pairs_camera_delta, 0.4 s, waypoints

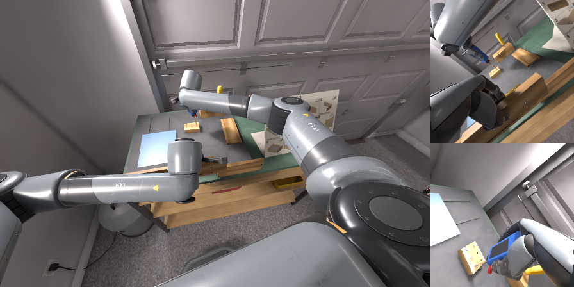R -130 -188 746, 13 52 84, -52 -69 51, 36, tips 17 20 123, 26 71 125, 6 75 125, -14 68 122. L -63 78 534, 1 67 74, 13 73 -67, 11, tips 17 -34 123, 25 -62 124, 6 -61 124, -14 -60 121. Base. Camera 636, 0 -66 -75

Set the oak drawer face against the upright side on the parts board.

R: position x=+1 y=+2 z=+1 rotation rx=-0.2 ry=+0.0 rz=+0.0 grip=-15 thumb thumb_x=+6 thumb_y=+44 thumb_z=-18 index index_x=-2 index_y=-28 index_z=-10 middle middle_x=-1 middle_y=-18 middle_z=-6 ring ring_x=-2 ring_y=+0 ring_z=+0 | L: position x=+0 y=-1 z=-1 rotation rx=+0.1 ry=+0.0 rz=+0.0 grip=-11 thumb thumb_x=+6 thumb_y=-41 thumb_z=-22 index index_x=-2 index_y=+24 index_z=-11 middle middle_x=+0 middle_y=+14 middle_z=-7 ring ring_x=-1 ring_y=+6 ring_z=-2 | base forward=+0 left=+0 turn_left=+0.0
